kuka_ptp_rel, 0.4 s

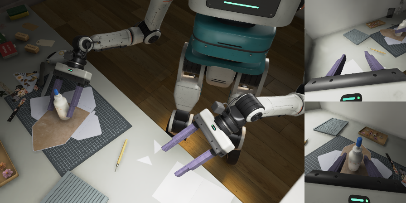R joints -12 15 44 106 -130 60 -36, 443 -534 51, 82 -7 -57, -9 -100 0, 70. L joints 32 12 -44 99 -147 55 0, 556 -85 136, 55 -65 -53, -77 -64 0, 76. Torso joints 339. Camera 929 -34 873, -60 -18 -78, -29 96 0

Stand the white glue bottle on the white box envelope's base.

R: PTP_REL {A1 -0.94, A2 -0.19, A3 0.63, A4 1.47, A5 0.38, A6 0.61, A7 0.43}
R: GRIP(76.4)
